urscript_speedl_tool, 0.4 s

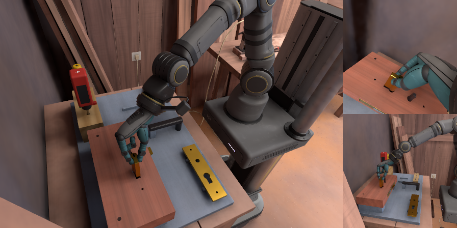R -53 417 281, 13 92 -37, -92 -3 -39, 0, tips 13 30 104, 13 48 106, 5 38 53. Base. Camera 1420, 5 69 72, 100 -7 0

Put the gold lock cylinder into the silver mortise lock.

speedl(in_tool([-0.006, -0.001, 0.011, -0.02, 0.02, 0.04]), a=5)
rq_move(255)
set_thumb([0.000, 0.000, 0.000])
set_index([0.000, 0.000, 0.000])
set_middle([0.000, 0.000, 0.000])
set_base([0.000, 0.000, 0.000])
